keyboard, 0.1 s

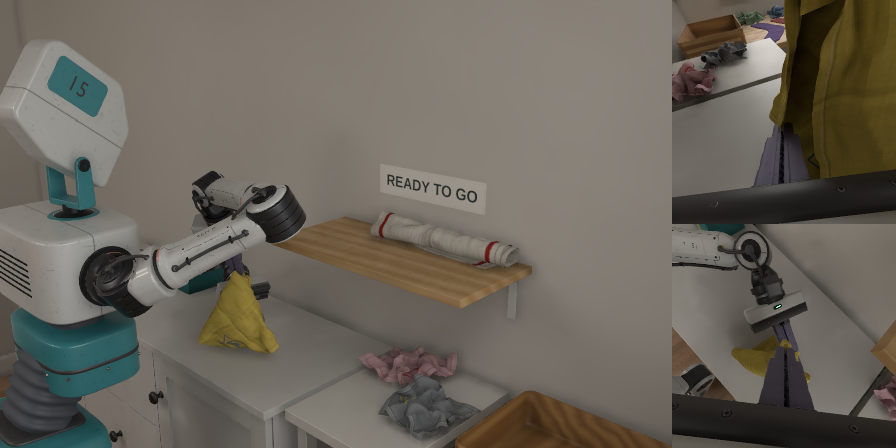R -239 575 1560, 11 87 48, 99 -6 -12, 2. L -187 749 1567, 41 52 -76, -88 0 -47, 2. Base. Camera 839, 0 29 96, 100 1 0

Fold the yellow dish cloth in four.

R> a1 r4 w1 k1 q3 l2 x2 L> a5 r3 w6 q1 x2
